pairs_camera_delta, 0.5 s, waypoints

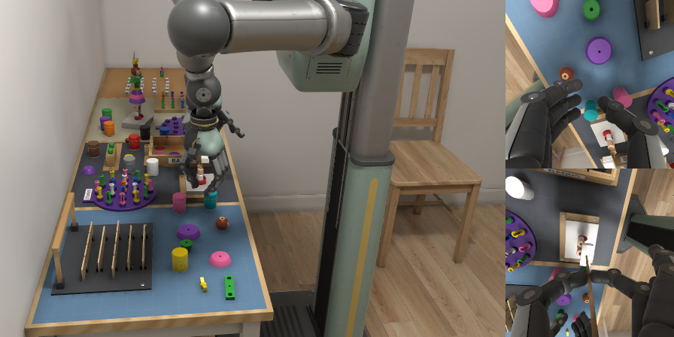R -123 -83 1432, 2 89 46, 94 -17 30, 0, tips 0 -11 128, 23 82 143, 0 7 130, -23 90 139. L -118 35 1293, -5 89 45, -96 -16 22, 22, tips 0 20 145, 23 -18 146, 0 -19 147, -23 -19 146. Base. Camera 723, 5 -89 -44

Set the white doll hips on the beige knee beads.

R: position x=-12 y=+3 z=+2 rotation rx=+0.3 ry=+0.0 rz=+0.1 thumb thumb_x=+0 thumb_y=+2 thumb_z=-1 index index_x=+0 index_y=+1 index_z=+0 middle middle_x=+0 middle_y=-4 middle_z=-2 ring ring_x=+0 ring_y=+2 ring_z=+0 | L: position x=+0 y=+0 z=+0 rotation rx=-0.3 ry=+0.2 rz=-0.3 grip=-1 thumb thumb_x=+0 thumb_y=+0 thumb_z=+0 index index_x=+0 index_y=+0 index_z=+0 middle middle_x=+0 middle_y=+0 middle_z=+0 ring ring_x=+0 ring_y=+0 ring_z=+1 | base forward=+0 left=+0 turn_left=+0.0
